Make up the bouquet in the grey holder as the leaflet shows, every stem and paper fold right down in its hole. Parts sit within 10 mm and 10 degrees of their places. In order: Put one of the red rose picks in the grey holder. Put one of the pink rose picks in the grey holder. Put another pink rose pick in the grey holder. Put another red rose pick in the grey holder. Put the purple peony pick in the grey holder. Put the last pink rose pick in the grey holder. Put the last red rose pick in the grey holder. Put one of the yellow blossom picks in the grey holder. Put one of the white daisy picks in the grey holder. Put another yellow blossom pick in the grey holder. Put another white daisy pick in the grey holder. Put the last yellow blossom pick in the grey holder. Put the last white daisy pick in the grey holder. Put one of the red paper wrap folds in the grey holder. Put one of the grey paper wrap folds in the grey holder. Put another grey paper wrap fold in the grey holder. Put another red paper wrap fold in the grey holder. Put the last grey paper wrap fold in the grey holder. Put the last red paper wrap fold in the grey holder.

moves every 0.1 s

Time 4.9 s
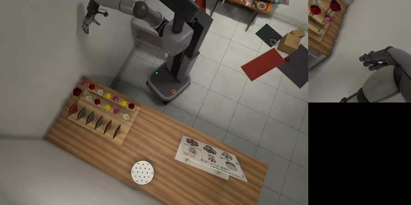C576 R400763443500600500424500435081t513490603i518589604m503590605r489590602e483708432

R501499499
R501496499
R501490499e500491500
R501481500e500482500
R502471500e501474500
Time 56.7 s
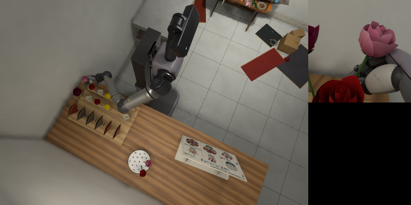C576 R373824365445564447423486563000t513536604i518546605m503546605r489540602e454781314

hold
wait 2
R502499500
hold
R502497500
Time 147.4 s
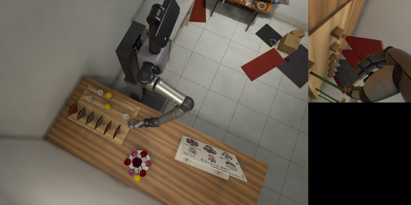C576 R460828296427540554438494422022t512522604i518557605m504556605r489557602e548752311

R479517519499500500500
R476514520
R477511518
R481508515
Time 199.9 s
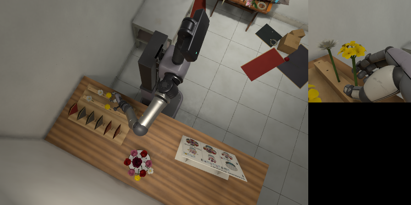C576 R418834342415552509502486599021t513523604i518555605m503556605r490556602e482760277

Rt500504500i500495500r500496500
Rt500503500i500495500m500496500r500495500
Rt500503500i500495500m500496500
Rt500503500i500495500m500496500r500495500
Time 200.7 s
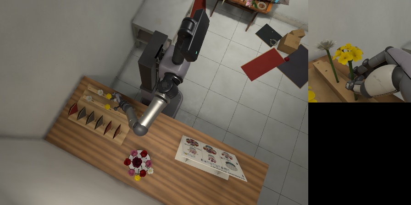C576 R418834342415552509502486599003t513530605i518544606m503547606r489545602e483760276

R501483500t500505498i499496498m500499499r500494500
R501478500t501509497i499495498m500500499
R501475501t501511496i500495498m500500499
R501475501t501512496
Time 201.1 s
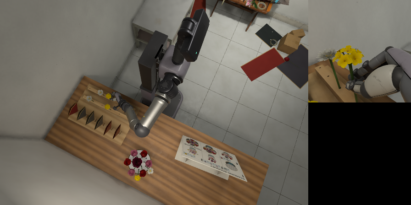C576 R418828342415552509502486599000t513530605i518541605m503544604r489539602e485757274

R501478501t501511497i500497499
R501483500500500500500i499499500
hold
hold
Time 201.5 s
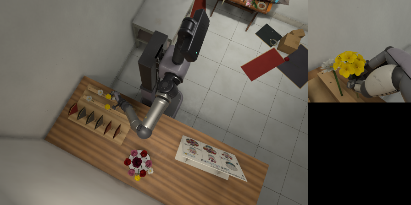C576 R418822342415552509502486599000t512532604i517542605m503545605r489539602e488755272

R502498501t502508497i500496498m500497499
hold
hold
hold
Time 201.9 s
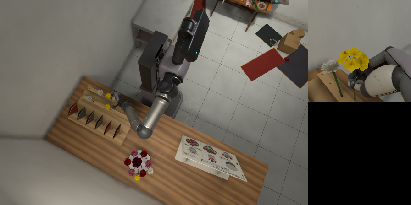C576 R418822342415552509502486599000t513533604i518542605m503545605r489539602e489754272

R502488500
R503477498
R506463494500499500500
R509455489500498500500
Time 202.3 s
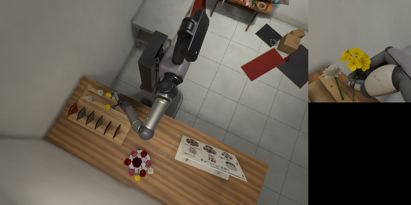C576 R418817341415552509501486599000t513533604i518542605m503545605r489539602e492752270

R511451480499494500500e539474486
R512451470498489500500
R512456458497483499500
R510461449496479499500t500506498m501497498
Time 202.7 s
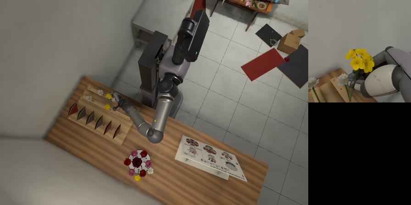C576 R422802332415553499491488599000t513534604i518542605m503545605r489539602e505743266

R508470444496476499500
R505477444496475499500
R503483446496474499500i499496499
R502487448496474499500
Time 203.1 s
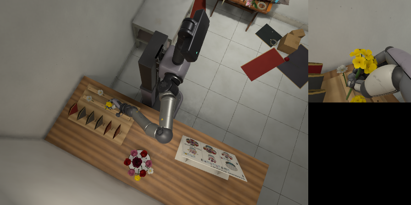C576 R424794314419554475466492594000t513533604i518542605m504544604r489539602e515731266

R502489450496474498500
R504491452496474498500i500495498
R505492454496474497500
R507494456496474497500
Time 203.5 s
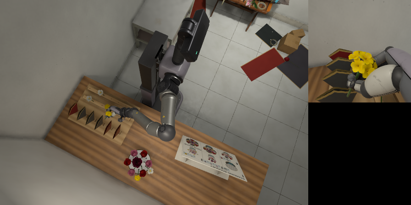C576 R425791298431554452441496581000t513533604i518541605m504544604r489539602e517723269

R509495457496473497500t501507498i499497499
R512496459495473497500
R515496460495474496500
R517496461495474496500i500495498m500497499r500499500
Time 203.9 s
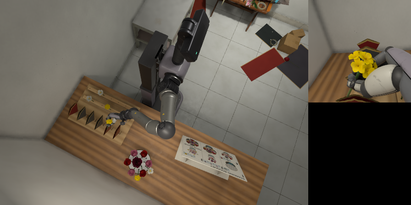C576 R428790283450553432420502560000t513533604i517541605m504544604r489539602e516718271

R520496462496474496500
R522497462496474495500
R524498463495474495500
R526498463495474495500
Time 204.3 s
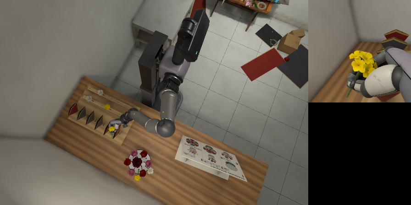C576 R435789271474552419407509536000t513533604i518541605m504544604r489538602e516715273

R528498463495474494500m500497498
R531498462495474494500
R532500460494475494500e498497501
R532503458494475494500e497500499
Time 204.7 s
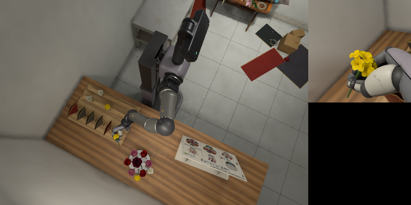C576 R445789258501548412402516508000t513533604i518541605m503544604r489538602e515713274

R530510454494476494500
R526518453494477494500e489516492
R521528459495480495500e486527487
R516535469496484496500e483534486
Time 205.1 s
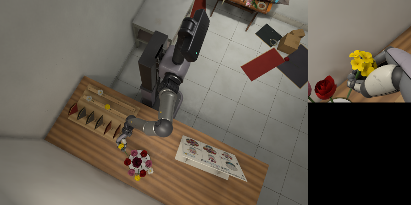C576 R454793244526542413404522482000t513533604i518541605m503544604r489538602e512717272

R514537480497488497500e479532490
R512535489497491498500
R511528495498494499500
R508521497
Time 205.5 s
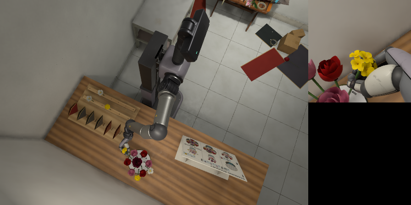C576 R458804238537538415407524470000t513533604i518541605m503544604r489538602e506725270

R506512498
Ri499495498
R502502500
hold
